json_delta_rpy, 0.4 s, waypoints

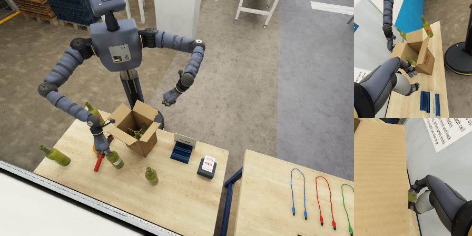R 630 -229 288, 4 -17 -98, 98 22 0, 21, tips 14 27 124, 24 65 126, 6 62 125, -10 40 63, -21 39 57. L 503 238 463, 1 5 -100, 9 100 5, 23, tips 15 -28 124, 23 -65 126, 6 -66 125, -10 -40 66, -22 -40 59. Base. Camera 1161 73 1320, -52 17 -84, 29 96 1

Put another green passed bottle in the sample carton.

{"right": {"position": {"x": -0.7, "y": 0.4, "z": 15.6}, "grip": 0.07, "thumb": {"thumb_x": 3.0, "thumb_y": 20.9, "thumb_z": -5.9}, "index": {"index_x": -2.5, "index_y": -12.9, "index_z": -3.9}, "middle": {"middle_x": -0.9, "middle_y": -7.6, "middle_z": -3.0}, "ring": {"ring_x": 0.1, "ring_y": 1.0, "ring_z": -4.9}, "little": {"little_x": 0.1, "little_y": 0.8, "little_z": -4.0}}, "left": {"position": {"x": 0.3, "y": -0.3, "z": 0.3}, "thumb": {"thumb_x": -0.4, "thumb_y": 0.0, "thumb_z": 0.0}, "index": {"index_x": -0.9, "index_y": -0.4, "index_z": -0.2}, "ring": {"ring_x": 0.0, "ring_y": 0.0, "ring_z": -0.4}, "little": {"little_x": 0.1, "little_y": 0.0, "little_z": -0.2}}}
